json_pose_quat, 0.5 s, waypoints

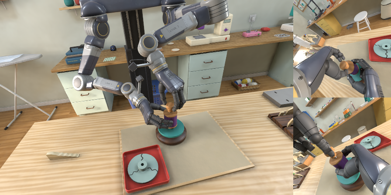R 530 25 104, 38 86 -34, 92 -40 0, 46, tips 16 16 124, 24 77 125, 7 77 125, -10 43 56, -22 41 51. L 533 29 175, 1 -1 -100, -85 -53 -1, 36, tips 15 -21 124, 24 -72 125, 6 -72 125, -10 -41 66, -21 -39 59. Base. Camera 979 -119 542, -82 11 -57, 20 97 -11
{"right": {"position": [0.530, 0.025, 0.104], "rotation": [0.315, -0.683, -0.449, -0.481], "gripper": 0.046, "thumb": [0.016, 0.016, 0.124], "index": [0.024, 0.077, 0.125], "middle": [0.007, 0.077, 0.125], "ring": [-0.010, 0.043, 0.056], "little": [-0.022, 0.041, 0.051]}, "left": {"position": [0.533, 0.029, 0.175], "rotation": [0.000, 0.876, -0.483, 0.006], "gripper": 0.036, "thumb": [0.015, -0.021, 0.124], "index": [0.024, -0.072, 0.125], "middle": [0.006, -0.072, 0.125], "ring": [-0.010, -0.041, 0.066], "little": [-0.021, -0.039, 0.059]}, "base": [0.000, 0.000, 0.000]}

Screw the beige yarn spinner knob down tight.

{"right": {"position": [0.530, 0.025, 0.100], "rotation": [0.314, -0.685, -0.449, -0.479], "gripper": 0.031, "thumb": [0.015, 0.046, 0.116], "index": [0.022, 0.062, 0.122], "middle": [0.006, 0.063, 0.122], "ring": [-0.011, 0.043, 0.055], "little": [-0.021, 0.041, 0.051]}, "left": {"position": [0.532, 0.030, 0.175], "rotation": [-0.002, 0.929, -0.371, 0.001], "gripper": 0.013, "thumb": [0.015, -0.030, 0.123], "index": [0.024, -0.065, 0.125], "middle": [0.006, -0.065, 0.125], "ring": [-0.010, -0.041, 0.065]}}
